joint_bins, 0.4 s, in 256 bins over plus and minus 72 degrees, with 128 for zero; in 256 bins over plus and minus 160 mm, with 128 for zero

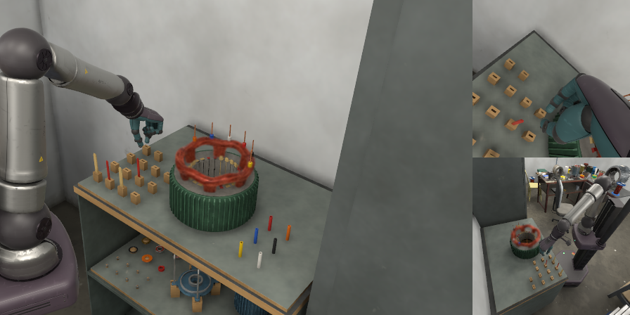R joints -42 14 -2 109 -16 21 24, 438 313 174, 0 -1 -100, 87 50 0, 4, tips 15 33 124, 15 60 126, 6 43 75, -10 40 66, -22 39 60. Torso joints 638. Base. Camera 18 -918 951, 43 72 -54, 88 -47 7

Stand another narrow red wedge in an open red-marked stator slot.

118 132 120 131 117 124 147 11 128 128 128 128 128 128 128 128 128 128 128 128 128 128 128 128 128 128 128
